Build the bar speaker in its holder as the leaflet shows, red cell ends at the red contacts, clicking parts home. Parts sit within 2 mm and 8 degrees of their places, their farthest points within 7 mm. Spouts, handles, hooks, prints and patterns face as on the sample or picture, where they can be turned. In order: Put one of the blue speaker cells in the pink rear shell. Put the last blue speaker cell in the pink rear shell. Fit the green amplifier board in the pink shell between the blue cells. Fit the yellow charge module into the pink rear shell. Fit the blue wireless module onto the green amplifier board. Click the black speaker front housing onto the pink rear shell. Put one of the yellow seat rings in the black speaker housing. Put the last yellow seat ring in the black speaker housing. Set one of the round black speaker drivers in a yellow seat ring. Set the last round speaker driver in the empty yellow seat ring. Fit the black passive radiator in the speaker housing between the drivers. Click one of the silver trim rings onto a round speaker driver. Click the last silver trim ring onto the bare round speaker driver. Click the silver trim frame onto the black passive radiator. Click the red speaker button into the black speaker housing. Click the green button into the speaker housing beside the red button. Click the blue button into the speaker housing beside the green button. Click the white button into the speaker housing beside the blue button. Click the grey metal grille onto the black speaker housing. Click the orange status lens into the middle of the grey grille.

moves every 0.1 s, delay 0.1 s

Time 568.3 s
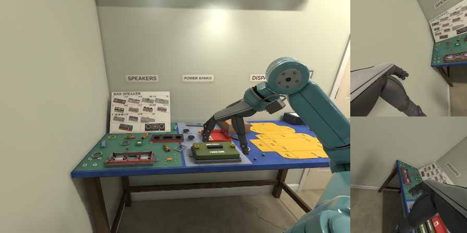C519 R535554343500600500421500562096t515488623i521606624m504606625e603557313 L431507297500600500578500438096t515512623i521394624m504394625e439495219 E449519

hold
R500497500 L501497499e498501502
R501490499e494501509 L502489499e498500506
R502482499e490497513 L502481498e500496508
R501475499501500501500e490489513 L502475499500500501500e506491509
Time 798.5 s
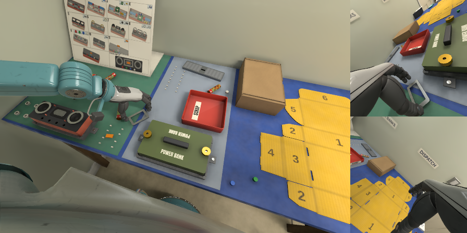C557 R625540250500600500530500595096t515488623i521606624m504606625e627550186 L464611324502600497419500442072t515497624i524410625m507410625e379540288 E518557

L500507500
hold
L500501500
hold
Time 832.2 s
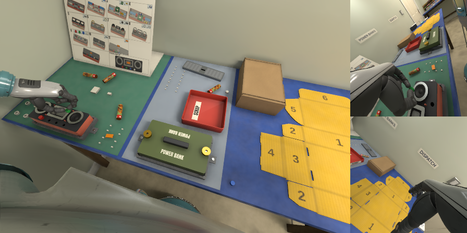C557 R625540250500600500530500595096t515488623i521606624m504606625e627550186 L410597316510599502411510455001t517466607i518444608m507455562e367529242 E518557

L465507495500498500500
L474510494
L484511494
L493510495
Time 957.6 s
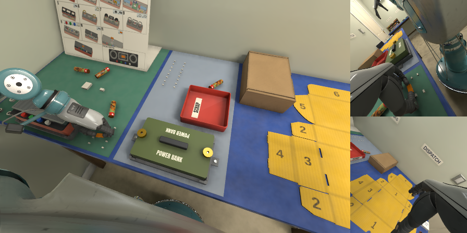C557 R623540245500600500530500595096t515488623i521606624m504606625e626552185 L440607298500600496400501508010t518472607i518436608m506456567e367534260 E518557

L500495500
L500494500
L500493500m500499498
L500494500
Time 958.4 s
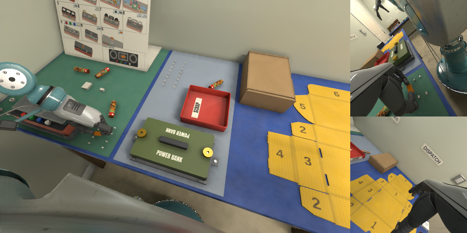C557 R623540245500600500530500595096t515488623i521606624m504606625e626552185 L440603298501600496400501508011t518472607i518436608m506455562e367534259 E518557

L499477501
L495465502
L488460504
L475464509500503500500
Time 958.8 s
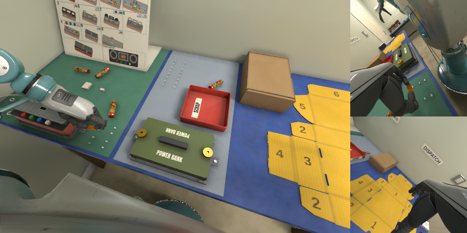C557 R623540245500600500530500595096t515488623i521606624m504606625e626552185 L439592299501600497400501508011t518472607i518436608m506455562e367534256 E518557

L463472515500506500500
L454485518499508500500
L451495519499508500500
L450500520500507501500
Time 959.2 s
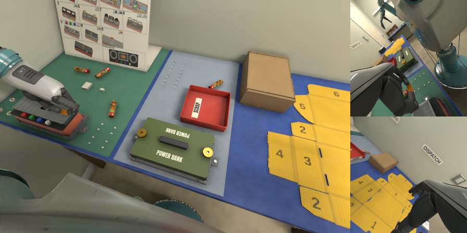C557 R623540245500600500530500595096t515488623i521606624m504606625e626552185 L423583305501600496401501516011t518472607i518436608m506455562e366534252 E518557

L452502519500507501500
L457505517499507501500
L463508515500506501500
L473513511500504501500
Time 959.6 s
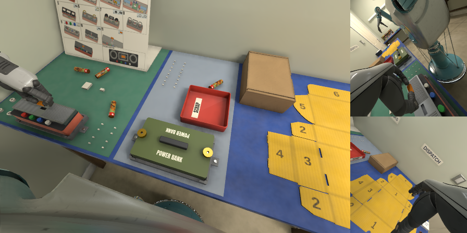C557 R623540245500600500530500595096t515488623i521606624m504606625e626552185 L404583312501600496403502526011t518472607i518436608m506455562e367533255 E518557

L482517507500502501500
L491516503
L496513501e500504502
L499507500
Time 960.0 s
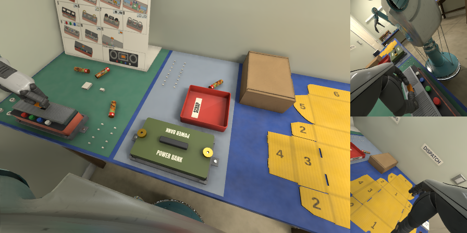C557 R623540245500600500530500595096t515488623i521606624m504606625e626552185 L397590314500600496404501529011t518472607i518436608m506455562e367534258 E518557

hold
hold
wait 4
L500503500
L501505500499500500500
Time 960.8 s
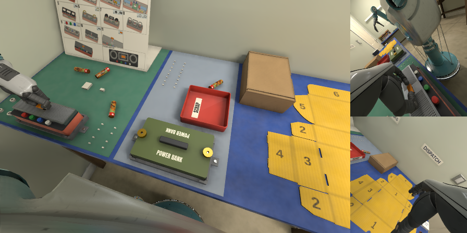C557 R623540245500600500530500595096t515488623i521606624m504606625e626552185 L397591315500600496404501528011t518472607i518436608m506455562e367535258 E518557

hold
hold
hold
L500501500
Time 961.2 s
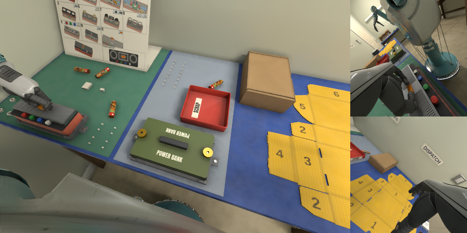C557 R623540245500600500530500595096t515488623i521606624m504606625e626552185 L397592315500600495404501528011t518472607i518436608m506455562e367535259 E518557

L500502500
L500503500
hold
L500502500t500495497i501506499
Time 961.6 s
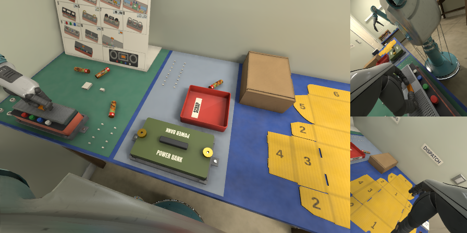C557 R623540245500600500530500595096t515488623i521606624m504606625e626552185 L397593315500600495404501528011t518472607i518436608m506455562e367535259 E518557

hold
hold
L500503500500501501500t500490495i501511495m500500502
L500505500t501483491i503517491
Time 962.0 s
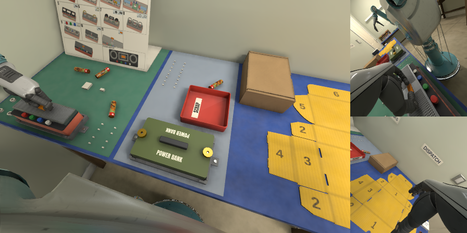C557 R623540245500600500530500595096t515488623i521606624m504606625e626552185 L397593315500600495404501528011t518471606i518436608m506455562e367535259 E518557

L500506500500500501500t502480489i504520489m500500501
L500508500
L500508499m500500499
L500510500500500501500
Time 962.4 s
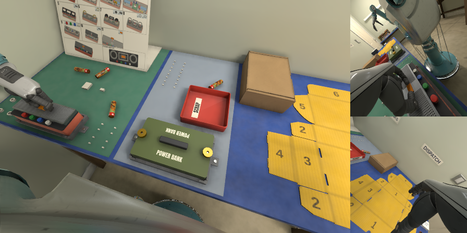C557 R623540245500600500530500595096t515488623i521606624m504606625e626552186 L397593315499600496404500529011t518471606i518436608m506455564e367535259 E518557

L500511500
L500512500
L500513500500500501500
L501515500
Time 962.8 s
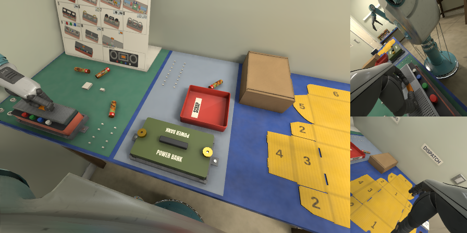C557 R623540245500600500530500595096t515488623i521606624m504606625e626552186 L397593315498600496404500529011t518471606i518436608m506455563e367535260 E518557

hold
hold
L500507500t501484493i503516492
L500500500500500500500t500495498i501506498
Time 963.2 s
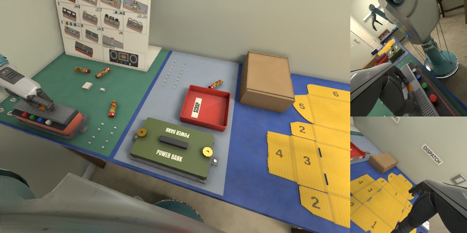C557 R623540245500600500530500595096t515488623i521606624m504606625e626552186 L397593315498600497404499529011t518471606i518436607m506455563e367535260 E518557

L500499500t500501500i500499500
L500498500t500502500
L500494500t500503500i500498500
L500489500t499504500i499496500m500500501
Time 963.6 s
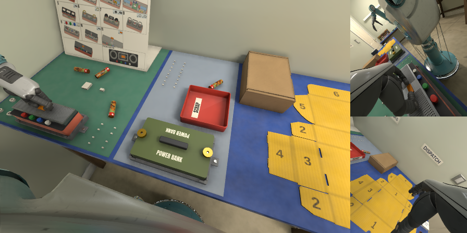C557 R623540245500600500530500595096t515488623i521606624m504606625e626552185 L397592315499600497404500529012t518473606i518435608m506455563e367535259 E518557

L500486500t499504500i499494500m500501505
L500486500m500502507
L500491500m500501507
Lm500500506
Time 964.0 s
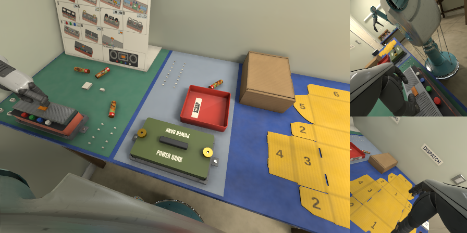C557 R623540245500600500530500595096t515488623i521606624m504606625e626552185 L397587315498600497404499529019t517477606i517429608m506457569e367534258 E518557

hold
Lm500500503
hold
L500494500t499505500i499495500m500500501
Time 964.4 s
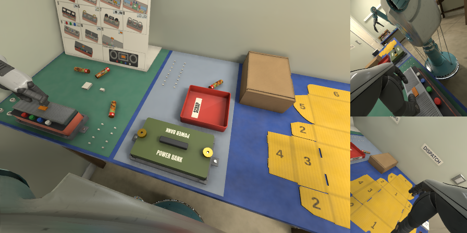C557 R623540245500600500530500595096t515488623i521606624m504606625e626552185 L397587315498600497404499529019t517477606i517429608m506457574e367534258 E518557

L500483499t498511506i498489506
L498474495500499500500t499515513i499485514
L496471489500496500500t500514516i500489514
L495475485500491500500t500509511i500494509
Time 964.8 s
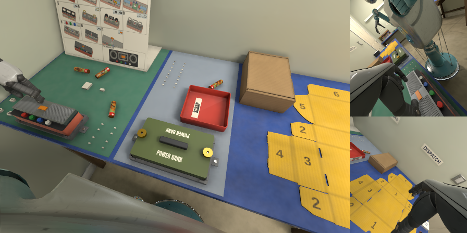C557 R623540245500600500530500595096t515488623i521606624m504606625e626552185 L397579313498600497404499528038t516489616i515415618m506457574e367534257 E518557

L495483484500486500500i500498504e498501474
L495491484501482500500e498503468
L495495483501481500500i500499500
L494497481501482499500
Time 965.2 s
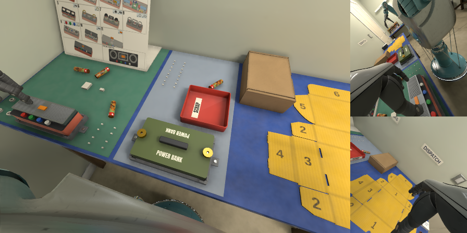C557 R623540245500600500530500595096t515488623i521606624m504606625e626552185 L395573307499600498400499507046t515495624i515411624m506457574e366534246 E518557

L494499480500482499500
L494500480501482500500
L493500479501482500500
L493500480501483500500
